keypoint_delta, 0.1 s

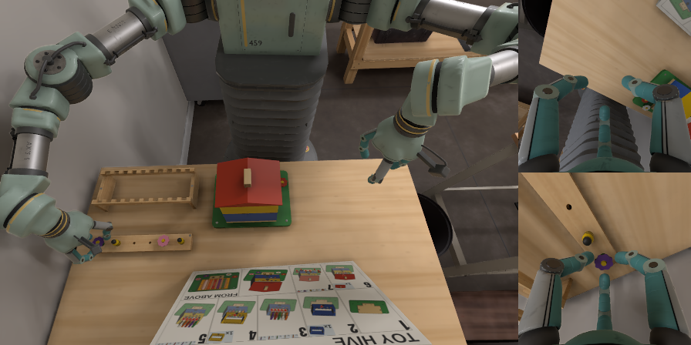R -451 658 142, -5 100 -2, -86 -6 -52, 37, tips 0 -27 147, 23 13 146, -23 13 146. L 257 516 281, 1 100 0, -46 0 -89, 57, tips 0 37 147, 31 -18 146, -32 -18 147. Base. Camera 705, -3 89 46, 100 3 0

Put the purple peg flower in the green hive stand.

R501507502501500496501500497t500500500i500500500m500500500 L500500500502500504498500496t500500500i501500500m500500500 B500500500
